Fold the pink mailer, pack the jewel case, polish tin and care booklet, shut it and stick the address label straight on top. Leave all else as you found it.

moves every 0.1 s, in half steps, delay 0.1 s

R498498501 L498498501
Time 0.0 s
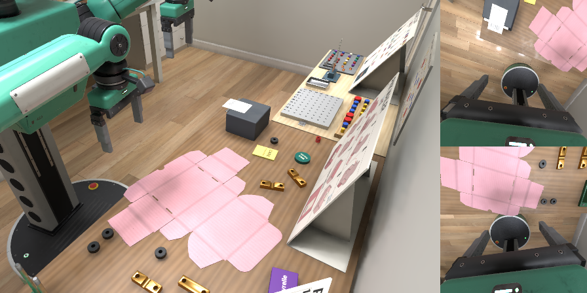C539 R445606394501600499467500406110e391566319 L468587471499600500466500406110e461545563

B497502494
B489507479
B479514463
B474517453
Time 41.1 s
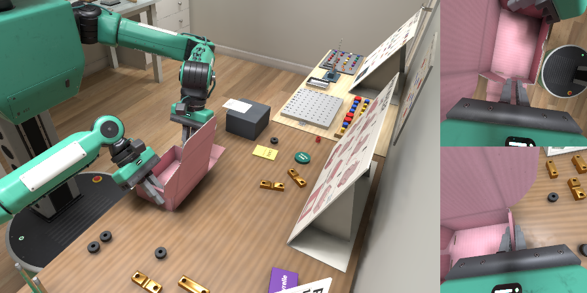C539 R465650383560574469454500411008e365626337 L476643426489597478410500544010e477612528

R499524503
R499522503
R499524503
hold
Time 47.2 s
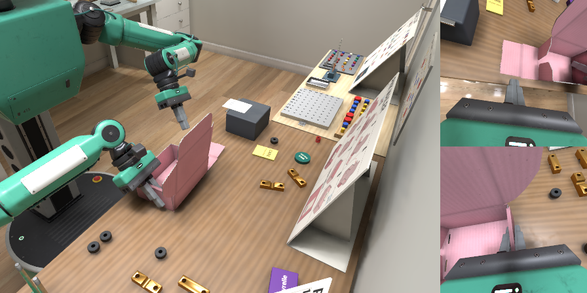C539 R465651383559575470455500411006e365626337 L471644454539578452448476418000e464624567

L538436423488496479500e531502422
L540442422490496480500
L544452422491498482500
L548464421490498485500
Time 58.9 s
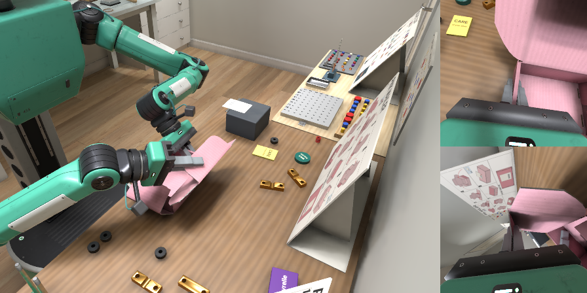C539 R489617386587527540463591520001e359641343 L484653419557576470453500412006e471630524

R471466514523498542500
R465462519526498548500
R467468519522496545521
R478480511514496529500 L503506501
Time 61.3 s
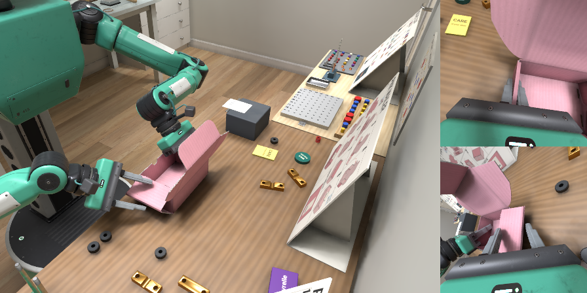C539 R458640382580557519482553417053e337637332 L484654419557576469453500412007e471630524

R530490512471514519494
R529496508476512514500
R529504504479508512487
R523514497476510514500
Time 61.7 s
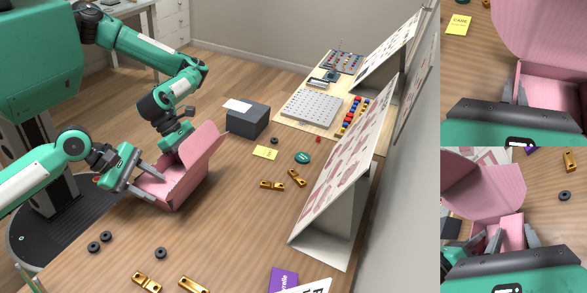C539 R463639384575567502470536412047e350635335 L484654419557576469453499412007e471630524

R515520495469514518496
R506526495463516520500e562490525
R503530496465514519494
R502532499479510512500
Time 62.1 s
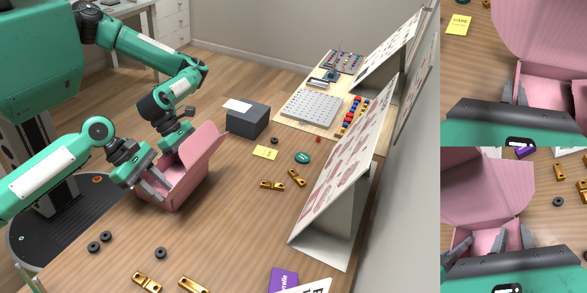C539 R467644383563574476457507410025e366632340 L484654419557576470453499412007e471630524

R500528500
R496518495
R496504491500500500490
R496496493
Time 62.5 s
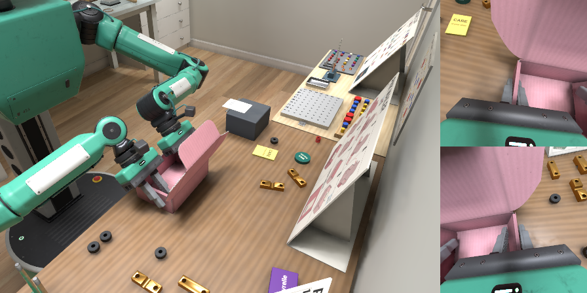C539 R467649382560574469454500411025e366633341 L484654419557576470453499412007e471630524

R497494495500500500491
R498496496
R497496499
R497496499500498500500
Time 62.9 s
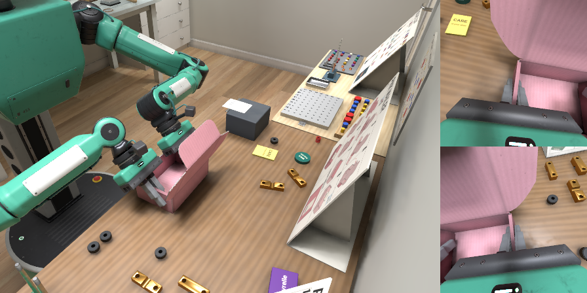C539 R467648381559574469454500411006e365632340 L484654419557576469453499412007e471630524

R499496498500498500497
R499498498502498499504
hold
hold
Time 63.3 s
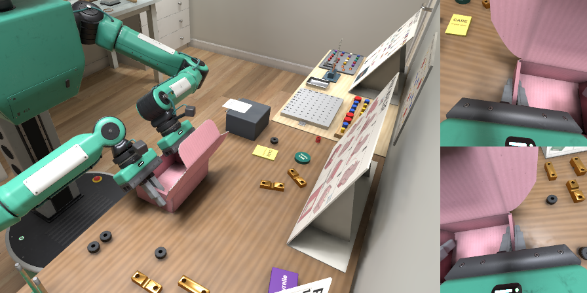C539 R466648381559574469453500411006e365632340 L484654419557576469453499412007e471630524

hold
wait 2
R498510501
R498522501
R498528501
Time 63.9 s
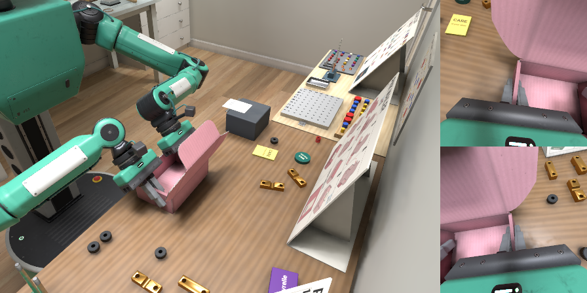C539 R467649381560574469454500411006e365632340 L484654419557576469453499412007e471630524

R498534501
R499534503
R498532501
hold
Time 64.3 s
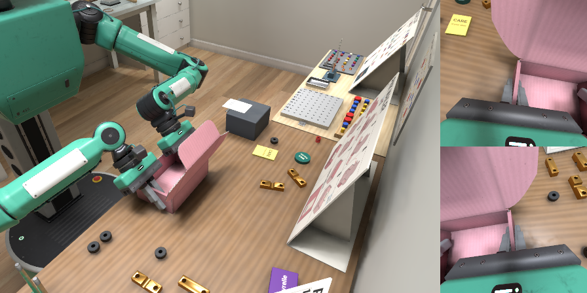C539 R466651381559574469453500412007e364633340 L484654419557576469453499412007e471630524

R500524500498498501510
R501522502499498498503
hold
R502520499
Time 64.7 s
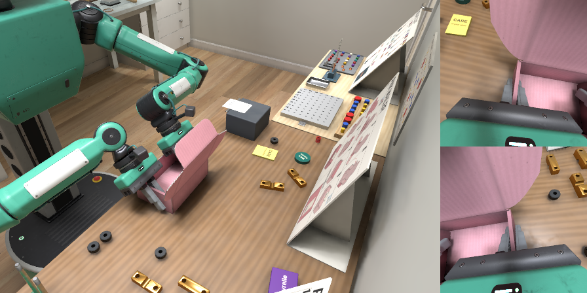C539 R466652382558575470453500411009e364633341 L484654419557576469453499412007e471630524

hold
hold
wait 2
R502518499496498495503
R502518499496498495503
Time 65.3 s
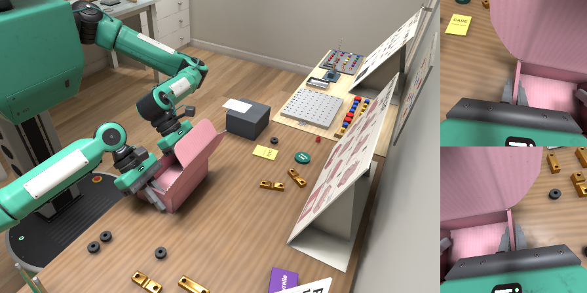C539 R466652382558576470454501411010e364633341 L484654419557576469453499412007e471630524

R502518499497500495496
R502518499497500495500
hold
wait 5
R502506499
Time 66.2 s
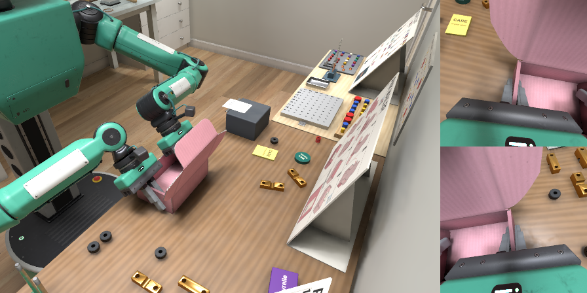C539 R466652382558576470454500411007e364633341 L484654419557576469453499412007e471630524

R500496500497498495504e496506502
R501484502e498502501
R502476504497500495505e504496500
R502478504e507492501
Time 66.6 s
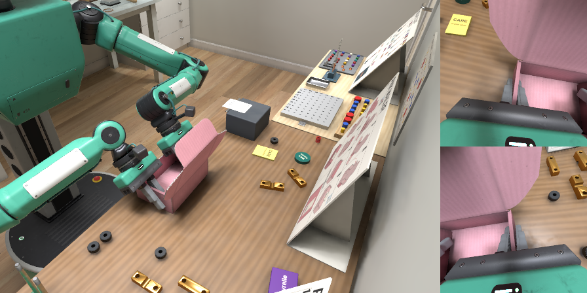C539 R466649382559575469454500411015e365633340 L484654419557576469453499412007e471630524

R501486502e503496501
hold
hold
hold
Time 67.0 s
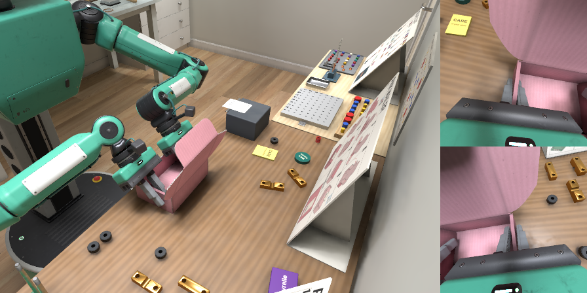C539 R466647382560574469454500411015e365632341 L484654419557576469453499412007e471630524

hold
hold
R500502500
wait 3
R495486503500498500510 L501504497499498494515
